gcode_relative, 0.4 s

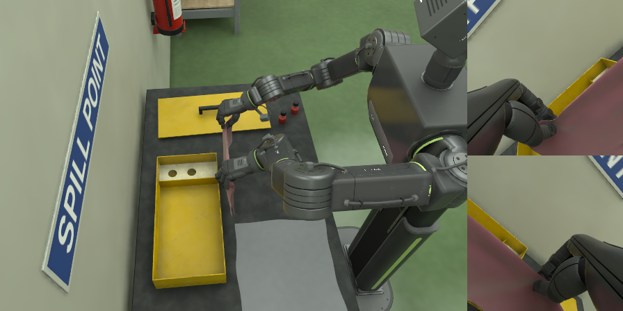R 520 -220 214, 27 0 -96, 96 -1 27, 0, tips 12 29 104, 16 40 105, 3 38 105, -10 38 102, -23 39 91. L 522 -11 214, 26 0 -97, -97 1 -26, 2, tips 12 -31 104, 20 -41 105, 3 -50 104, -10 -40 103, -24 -41 92. Base. Camera 552 603 1152, -5 -60 -80, -100 7 1

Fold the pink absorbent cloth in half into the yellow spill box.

T1 G91 G1 X73.9 Y59.9 Z5.6 A0.0 B-3.0 C0.4 S0.0
T2 G91 G1 X73.1 Y59.1 Z5.2 A0.1 B-3.4 C0.1 S0.0
